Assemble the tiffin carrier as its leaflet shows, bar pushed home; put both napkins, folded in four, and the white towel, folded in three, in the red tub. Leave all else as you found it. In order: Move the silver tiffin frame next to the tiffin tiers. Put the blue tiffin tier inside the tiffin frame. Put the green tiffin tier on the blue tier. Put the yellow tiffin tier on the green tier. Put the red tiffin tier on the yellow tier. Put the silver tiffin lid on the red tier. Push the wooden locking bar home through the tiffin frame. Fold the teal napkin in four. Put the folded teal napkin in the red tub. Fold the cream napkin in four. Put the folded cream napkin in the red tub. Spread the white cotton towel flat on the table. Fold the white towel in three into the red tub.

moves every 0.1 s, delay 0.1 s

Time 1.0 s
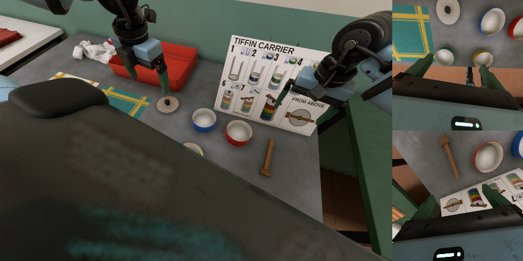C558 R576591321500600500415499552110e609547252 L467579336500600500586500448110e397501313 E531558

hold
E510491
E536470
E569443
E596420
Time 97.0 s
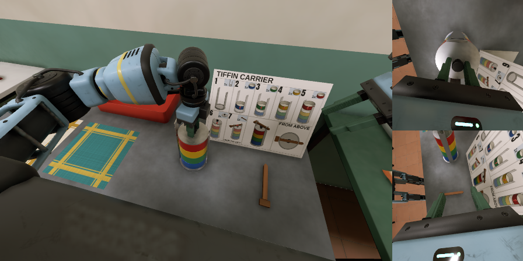C550 R585571317438577516523499597060e638549237 L498599329500600500540500591037e423555318 E514550

hold
hold
hold
hold
L500495500
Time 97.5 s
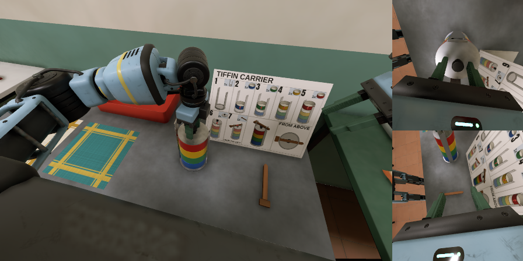C550 R585571317438577516523499597060e638549237 L498599329500600500540500591045e423555318 E514550

L500489500
L500480500
L501473499500499500500e501476502
L503470497500498500500e503469502
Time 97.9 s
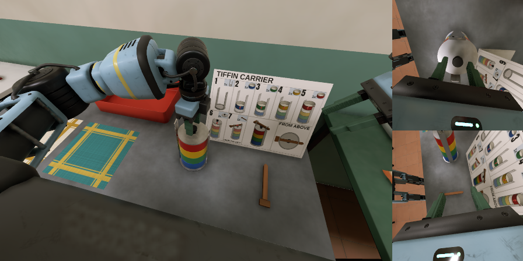C550 R585571317438577516523499597060e638549237 L498592329500600500540500592045e423553318 E514550

L507472495500496500500e507475501
L515484489500490500500
L521495484500484500504
L525502480500482500500
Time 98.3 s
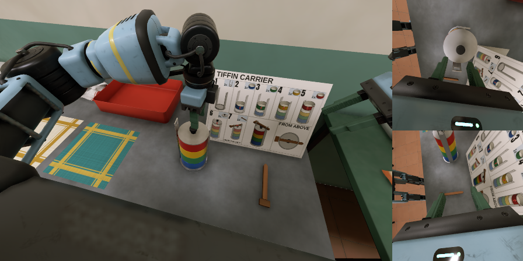C550 R585571317438577516523499597060e638549237 L503583326500600500530500595045e427543319 E514550

L527502479500482500500
L527503479500482500500
L526504480500481500503
L526504480500481499500
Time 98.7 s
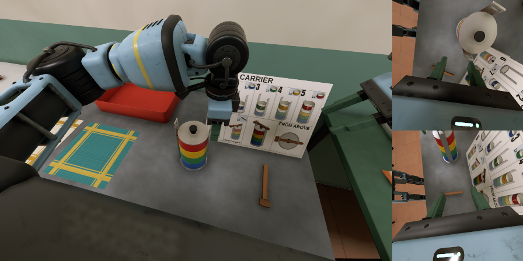C550 R585571317438577516523499597060e638549237 L516585316499600500499500600052e441543320 E514550

L527503480500481499500
L527503479500481500500
L527503479500482500504
L527503479501482499500
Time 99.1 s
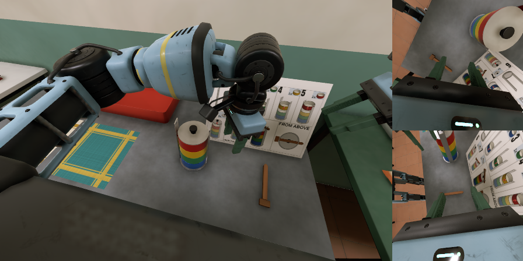C550 R585571317438577516523499597060e638549237 L527586307499600500471500596056e453543318 E514550

L526504480501481499500
L525505481500481500500
L524507482500481500503
L523511483500482499500
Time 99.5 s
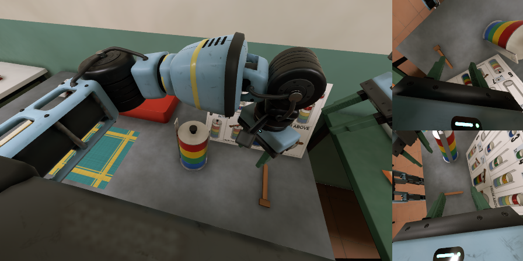C550 R585571317438577516523499597060e638549237 L539588299499600500445500584059e464543315 E514550

L522516484500482499500
L522525484500482500500
L522533485500482500500
L520538488500483499500
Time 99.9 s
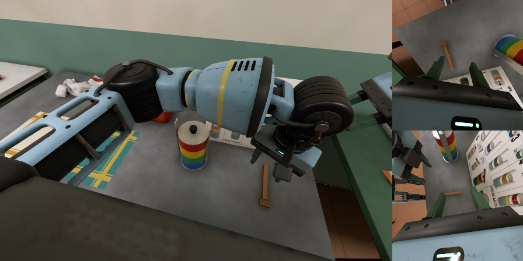C550 R585571317438577516523499597060e638549237 L548598292499600500425500566059e474549311 E514550

L517540491501483499500
L515541492501484500500
L514541492500485500500
L514540492500485499500
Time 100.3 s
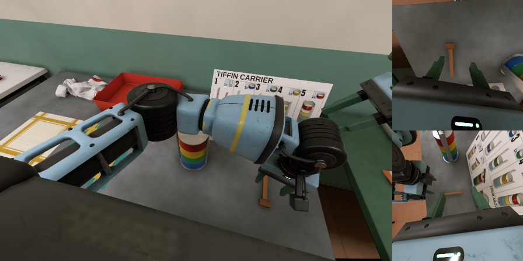C550 R585571317438577516523499597060e638549237 L555614288499600500412499548059e480556308 E514550

L513538493500486499500
L510528495500489499500
L506517497501493500500
L503508499501497500500
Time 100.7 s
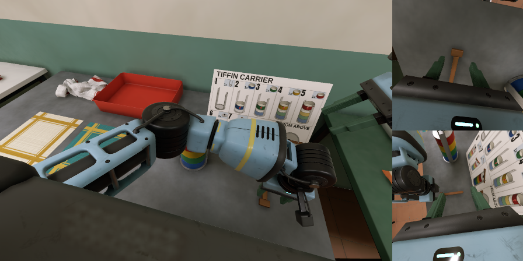C550 R585571317438577516523499597060e638549237 L559628286500600500405500531059e484564303 E514550

hold
L500500500
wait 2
L499503500
L499506500
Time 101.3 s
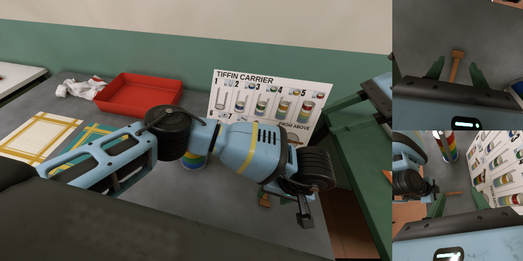C550 R585571317438577516523499597060e638549237 L560629286500600500404500529059e485565302 E514550

L499511499499500500500
L499515499
L499517499
L500516499
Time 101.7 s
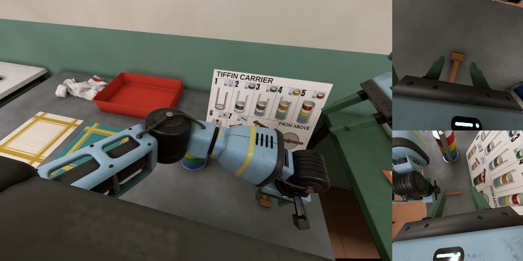C550 R585571317438577516523499597060e638549237 L560634285500600499404500530059e485568301 E514550

L500514499500499500500
L500511500
L500509500
L500508500
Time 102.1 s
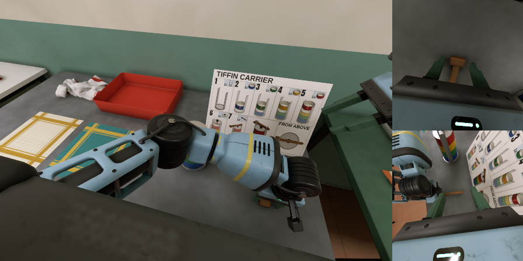C550 R585571317438577516523499597060e638549237 L560640285500600499404500529059e485571300 E514550

L500506500
L500504500
hold
hold
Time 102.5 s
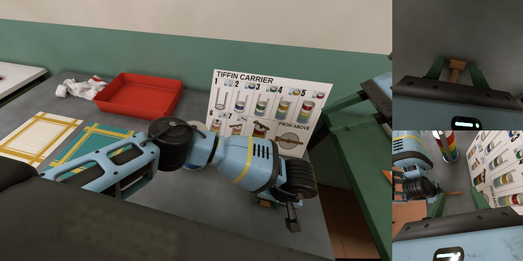C550 R585571317438577516523499597060e638549237 L560643285500600499404500529059e485572299 E514550

L500501500500500500460
L500501500500500500460
L499500500500500500460
L499500501500500500462
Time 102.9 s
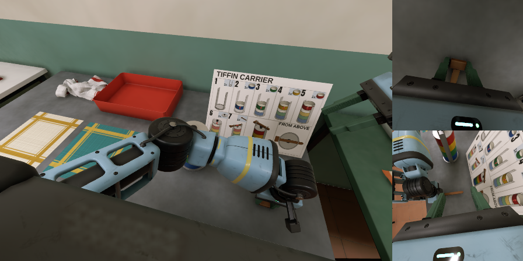C550 R585571317438577516523499597060e638549237 L560643285500600499404500529035e485572299 E514550

hold
hold
hold
L500496500
L500490500
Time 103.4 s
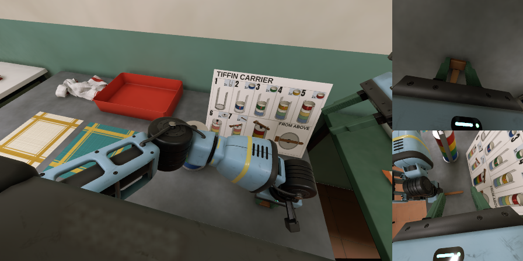C550 R585571317438577516523499597060e638549237 L559642285500600499404500529035e485572300 E514550

L500480500
L500472500
L500468500
L500467500
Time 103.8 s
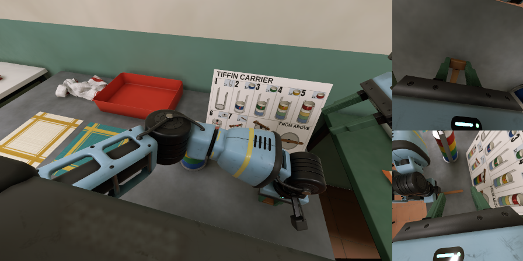C550 R585571317438577516523499597060e638549237 L559631285500600499404500529035e485567302 E514550

L499466500
L497466501
L493466502500501500500
L489466505500503500500
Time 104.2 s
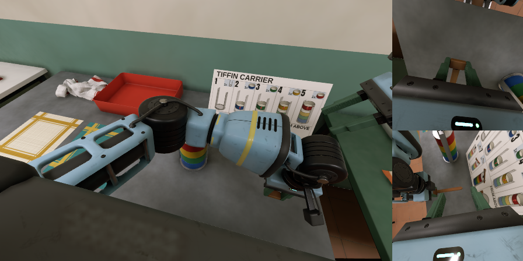C550 R585571317438577516523499597060e638549237 L558616286500600500404501529035e483559305 E514550

L484465507500506500500
L480464508500509501500
L476464510500510501500
L473465511499510500500
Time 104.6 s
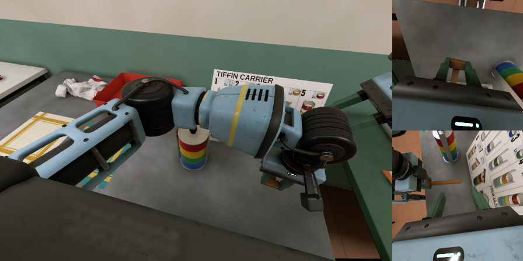C550 R585571317438577516523499597060e638549237 L551603289500600500408500539035e478553309 E514550

L472467511499509500500
L472467511500510501500
L472468512500510501500
L470469513500510500500e470474509
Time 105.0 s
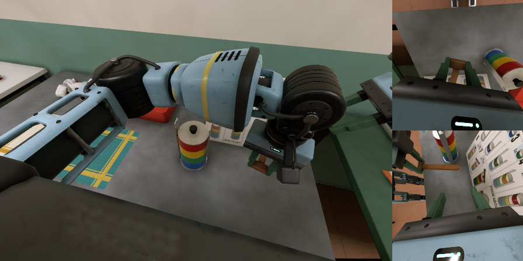C550 R585571317438577516523499597060e638549237 L539588293500600500415500552035e467546315 E514550

L467474514500511500500e466471508
L465478516500512501500e464480507
L463485517499514501500
L461490518500516500500e459492504
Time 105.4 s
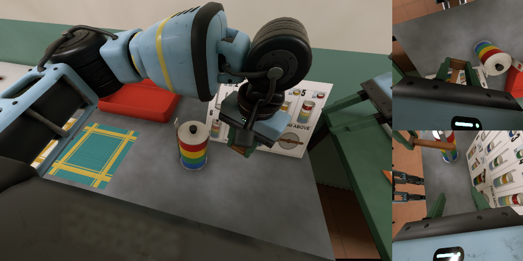C550 R585571317438577516523499597060e638549237 L524577300500600500425500566035e452536318 E514550

L460495520500516500500e456488501
L459498520500516501500
L460500520500516501500
L460501520500516500500
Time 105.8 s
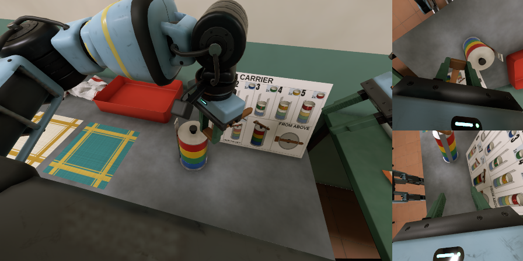C550 R585571317438577516523499597060e638549237 L507575308500600500443500582035e434533319 E514550

L460500520500516500500
L459500520500516500500
L459500519500516501500
L459500520500516501500
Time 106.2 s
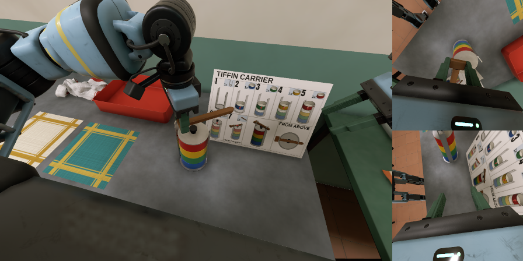C550 R585571317438577516523499597060e638549237 L489576317501600500465500593035e416536316 E514550

L460500520500516500500
L460500520500516500500
L460500519500517501500
L460500520500517501500e469501483
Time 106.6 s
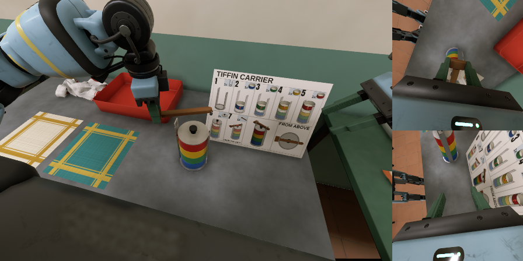C550 R585571317438577516523499597060e638549237 L469576326500600500491500600035e397540309 E514550

L460502520500517500500
L461504520500516500500
L465508519500513500500
L470512519500509500500
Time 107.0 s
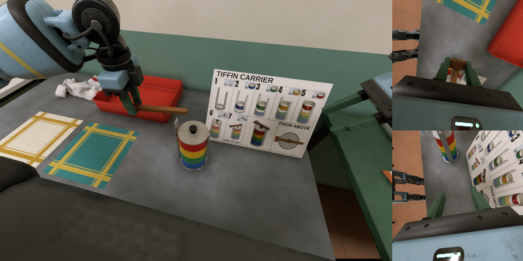C550 R585571317438577516523499597060e638549237 L454577333500600500512500599035e388541303 E514550

L474515518500506501500
L478518516500505501500
L482520514500504500500
L487521510500504500500
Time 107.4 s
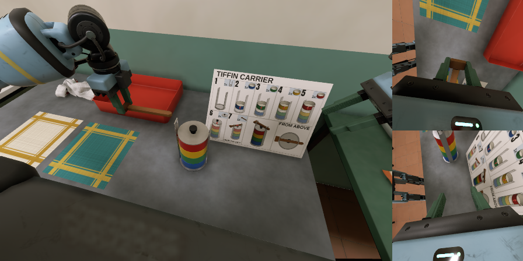C550 R585571317438577516523499597060e638549237 L444584341500600499521501598035e382544299 E514550

L495519506
L502516501
L504511500
L502508499
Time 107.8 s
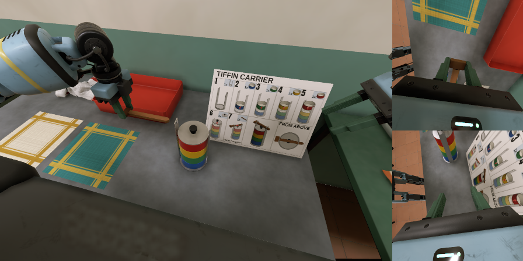C550 R585571317438577516523499597060e638549237 L442592343500600499524501597035e381548298 E514550

hold
hold
L501499500
hold
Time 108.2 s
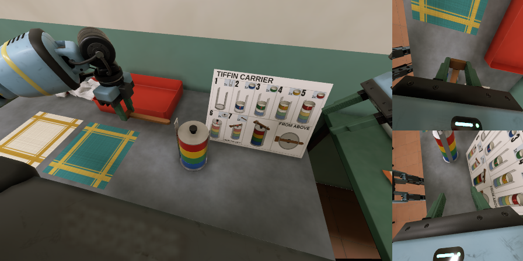C550 R585571317438577516523499597060e638549237 L442593343500600499524501597035e381548297 E514550

hold
L500500500
R497501500500500501500
R491502501
R482504502500500502500
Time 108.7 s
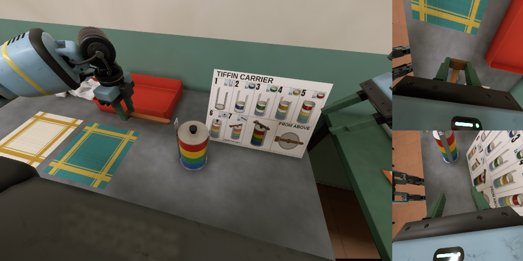C550 R583571317437576516523499597060e638550238 L442593343500600500524500597035e381548298 E514550

R472506503500500503500
R465508504501500504500
R462509505501500505500
R461509505501500505497
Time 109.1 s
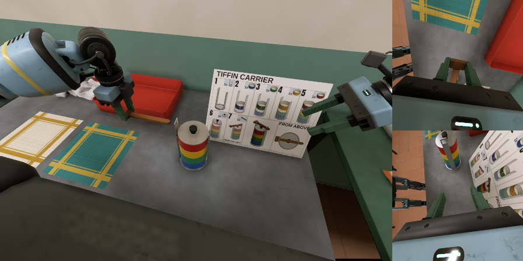C550 R571574319434573516523500597060e636552240 L442593343500600500524501597035e381548298 E514550

R461509505501500505497
R461509504501500504500e492506514
R461509504501500504500e491505515
R461508505501500505500
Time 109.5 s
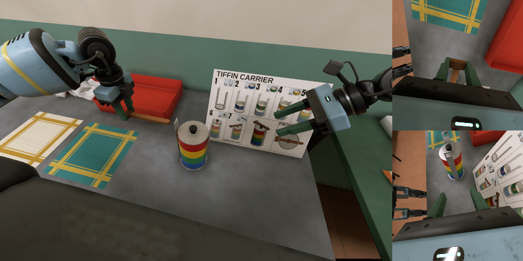C550 R552578321428568517523500597057e632556248 L442593343500600500524500597035e381548298 E514550

R461509504501500505500
R461509504501500505500
R461509505501501505500
R461509505501501504500
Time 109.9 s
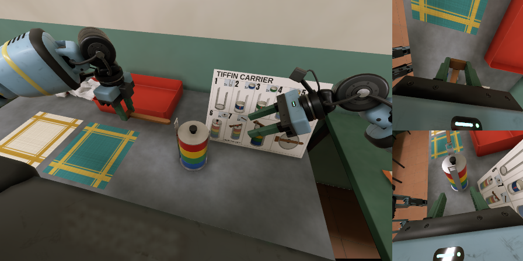C550 R535583323424562518524501597057e626561256 L442593343500600500524501597035e381548298 E514550

R463508504502500504500
R469507503501500504500
R479505502501500503500
R489502502
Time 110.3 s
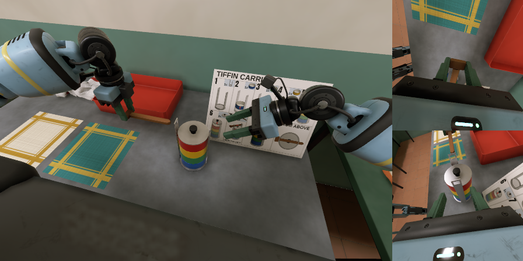C550 R522585325421558519524501597057e621564261 L442593343500600499524501597035e381548298 E514550

hold
hold
hold
hold
R498501500500500500497e500497501
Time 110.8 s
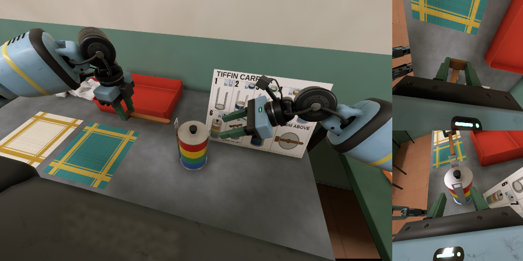C550 R520586325420557519524500597057e619565262 L442593343500600500524500597035e381548298 E514550

R496503501500500500495 L501500500
R492505502 L502499499
R489507502 L502499499
R487508503 L503499499
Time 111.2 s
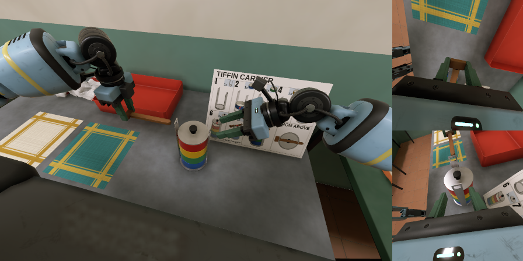C550 R518587325420557519524500597052e619565263 L443593342500600499524501597035e381548298 E514550

R487508503500500500496 L503499499
R487509503 L503499499
R487508503 L503499499
R488508503 L503499499
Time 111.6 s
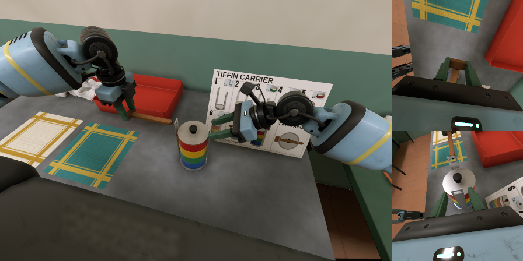C550 R512591327420557519523500597048e615567266 L444592342500600500524501597035e382548298 E514550

R489508503500500500497 L502499499
R491506502 L502499499
R494503501
hold
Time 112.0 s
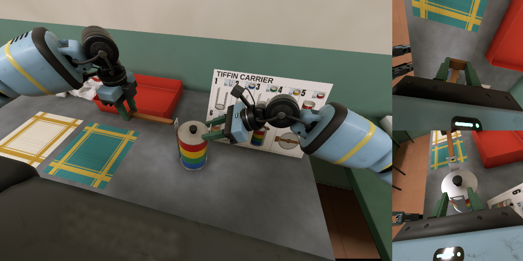C550 R507594328420557519523500597045e611568269 L445592342500600500524500597035e382548299 E514550

R500501500
hold
hold
R500500500500500500493
hold
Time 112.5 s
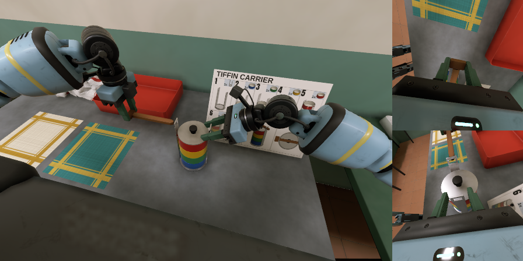C550 R507594328420557519523500597045e611568269 L445592342500600500524501597035e382548299 E514550

hold
hold
R500500500500500500494
hold
R500500500500500500495
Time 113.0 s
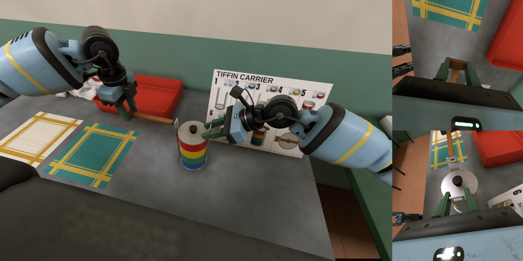C550 R507594328420557519523500597032e611568269 L445592342500600499524501597035e382548299 E514550

hold
R500500500500500500490
R500500500500500500490
R500500500500500500490
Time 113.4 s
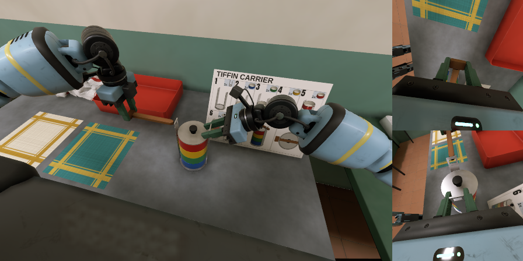C550 R507594328420557519523500597028e611568269 L445592342500600499524501597035e382548299 E514550

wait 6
L500500499
L501500499
L503500498500499500500
L504500498
L505501498
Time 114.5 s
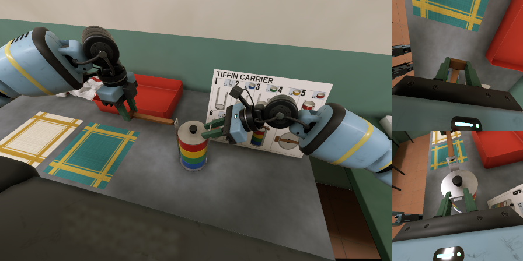C550 R507594328420557519523500597028e611568269 L446592341500600500523500597035e383548299 E514550

L506501498
L507500498
L506499499
L506499499
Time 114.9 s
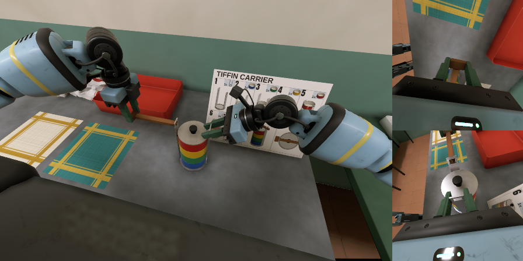C550 R507594328420557519523500597028e611568269 L448592340500600499523501597035e384548300 E514550

L506500498
L508500498
L509500498e503497503
L511500497
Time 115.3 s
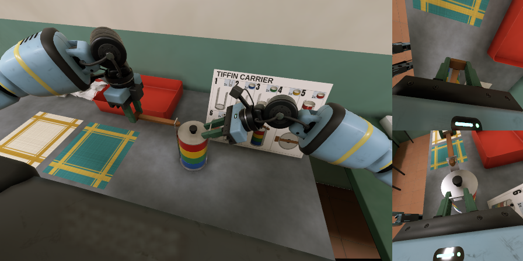C550 R507594328420557519523500597028e611568269 L451592340500600500523501597035e385548301 E514550

L512500497
L512500497
L513500497
L513500497
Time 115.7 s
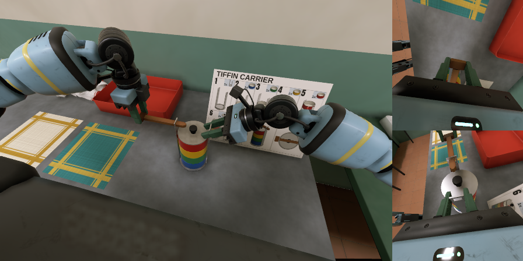C550 R507594328420557519523500597028e611568269 L456592338500600499523501597035e388547304 E514550

L513500497
L512500497
L512500496
L512500496
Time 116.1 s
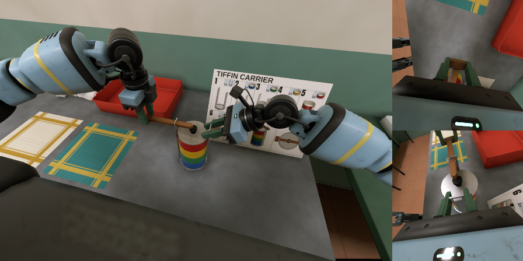C550 R507594328420557519523500597028e611568269 L461592337500600499523501597035e392548306 E514550

L513500497
L513500497
L512500497
L512500497500500499500
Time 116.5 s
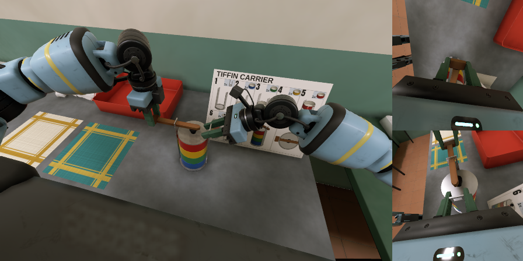C550 R507594328420557519523500597028e611568269 L467592336500600499523501597035e396548309 E514550

L511500497
L509500498
L506500498
hold
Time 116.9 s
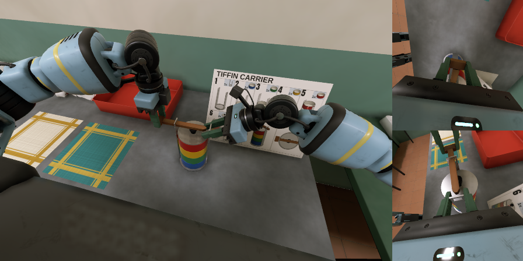C550 R507594328420557519523500597028e611568269 L472592335500600500523500597035e399548310 E514550

hold
L500499500
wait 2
L501499500
L502499499
L504499499
